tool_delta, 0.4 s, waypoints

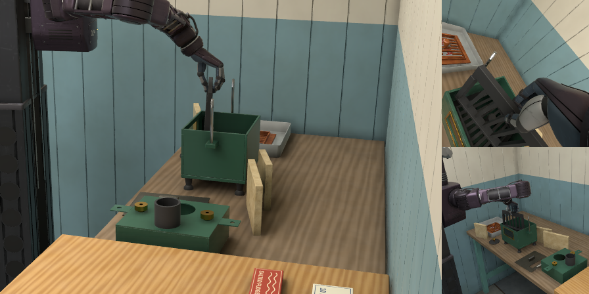R -18 415 1849, 1 100 -5, 98 0 19, 6, tips 14 30 104, 17 49 105, 4 47 106, -10 45 102, -23 44 92. Base. Camera 683, 1 30 95, 100 -3 0

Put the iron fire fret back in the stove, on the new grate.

R509480506505501523494t499533481i499477488m501490494r501496498l500500500 B500500500
